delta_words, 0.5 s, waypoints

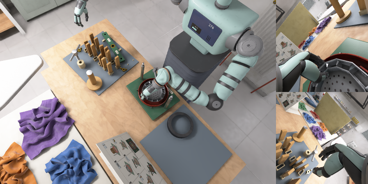R -276 695 717, 0 100 0, -56 0 -83, 32, tips 13 17 105, 20 62 106, 5 62 105. L 80 915 366, -4 100 -5, 79 6 61, 14, tips 13 -27 104, 22 -53 106, 6 -54 106. Base. Camera 952, 3 92 40, 100 -4 0

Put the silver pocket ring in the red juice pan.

R down 25 away 15 cw 30 close 1t500500500i500500500m500500500 L up 8 tipaway 0 open 9t499506500i500494500m499495500 B500500500
